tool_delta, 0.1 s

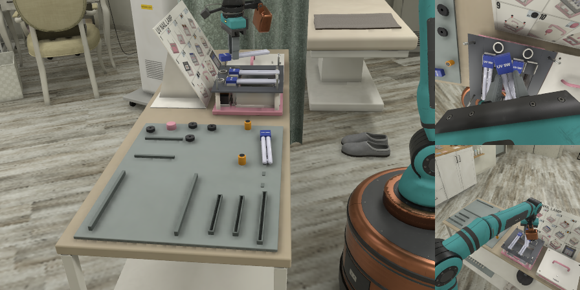R 31 445 1397, -1 100 -1, -28 0 96, 24. Camera 610, -2 48 87, 100 5 0

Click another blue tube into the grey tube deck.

R463537515500499537476
